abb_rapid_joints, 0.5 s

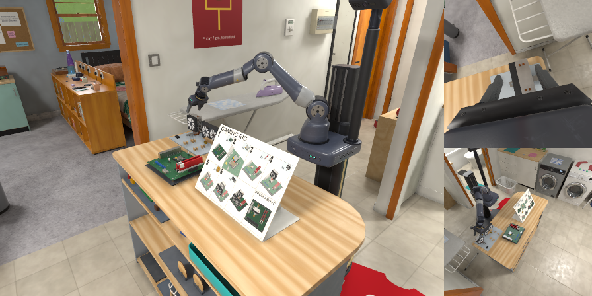R joints 51 56 50 147 -46 56, 436 -609 174, 0 -63 -78, -100 0 0, 71. Torso joints 521. Base. Camera 1287 820 666, -54 -73 -42, -80 60 -2
MoveAbsJ [51.4,56.5,50.1,147.3,-46.0,56.0], vmax, fine, tool0;
g_MoveTo 71.4;
Set_torso [520.9];
Set_base [0.0,0.0,0.0];

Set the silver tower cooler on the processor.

MoveAbsJ [51.7,60.1,52.2,144.2,-40.7,60.5], vmax, fine, tool0;
Set_base [0.0,-0.1,0.0];
